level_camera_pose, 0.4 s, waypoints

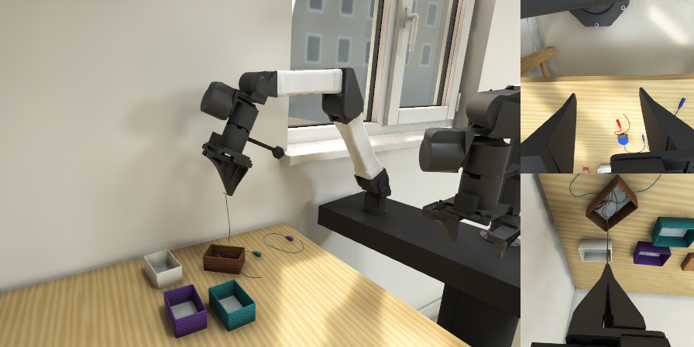R -64 257 723, -37 91 -20, 47 0 -88, 0. L 400 288 537, 1 100 1, 57 0 -82, 75. Camera 1251, 0 28 96, 100 -1 0
R484564431463591480547500412000 L600572384501600501557500418075

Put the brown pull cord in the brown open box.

R482591429476596486547499411000
